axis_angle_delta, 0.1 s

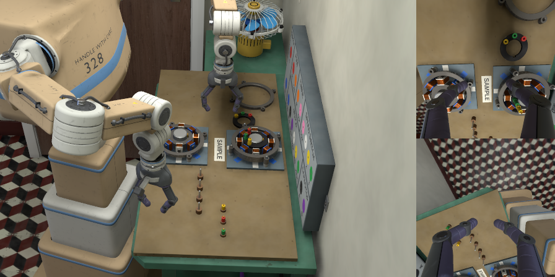R 342 -271 986, 0 0 -100, -99 14 0, 30, tips 0 -23 146, 0 23 146. L 377 220 943, 0 -1 -100, 96 28 -1, 72, tips 0 47 146, 0 -41 147. Base. Camera 713 -1142 2049, -20 72 -66, 96 29 3

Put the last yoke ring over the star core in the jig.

right position: 0.0 0.0 0.0; gripper: 3.0; thumb: 0.0 -0.1 0.0; index: 0.0 0.1 0.0
left position: 1.4 5.6 -0.7; rotation: 0.01 0.00 1.00 17.5; gripper: 8.3; thumb: 0.0 0.3 -0.1; index: 0.0 -0.8 0.0
base: 0.0 0.0 0.0
